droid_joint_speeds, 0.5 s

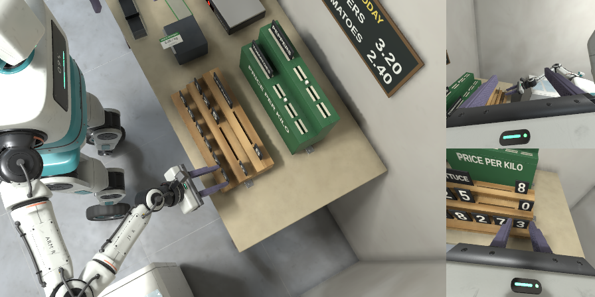R joints 65 76 -98 125 11 -33 -108, 499 -250 74, 74 28 -61, 35 -94 0, 47. L joints 61 56 -9 133 -67 62 27, 336 80 516, 30 -93 -20, -87 -36 35, 128. Torso joints 391. Base. Camera 460 -500 1312, 5 26 -96, 99 -13 2

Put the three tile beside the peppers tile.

[-0.01, -0.03, 0.00, -0.04, 0.00, 0.01, 0.00, 0.64, 0.00, 0.00, 0.00, 0.00, 0.00, 0.00, 0.00, 0.00, 0.000, 0.000, 0.000, 0.000]
